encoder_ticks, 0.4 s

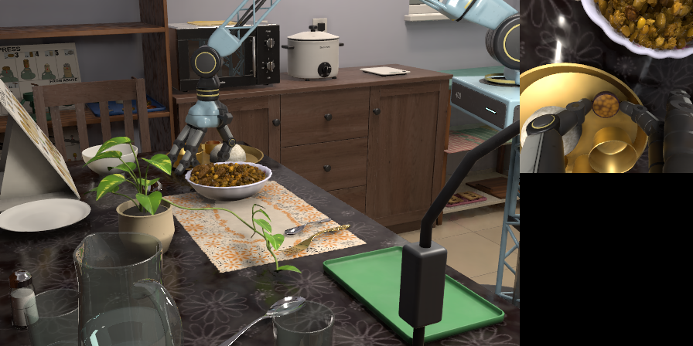R joints 13 55 7 81 -7 43 -37, 838 -116 30, 2 2 -100, 84 54 2, 46, tips 0 -37 176, 30 111 168, 0 33 178, -30 111 168. Torso joints 476. Base. Camera 782 1501 500, -5 -95 -30, -100 6 -1
2200,2673,2128,2975,1972,2541,1628,46,0,-37,176,30,111,168,0,33,178,-30,111,168,476,0,0,2048

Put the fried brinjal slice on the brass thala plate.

2200,2673,2128,2976,1972,2540,1628,44,0,-36,176,30,113,167,0,32,178,-30,110,168,476,0,0,2048
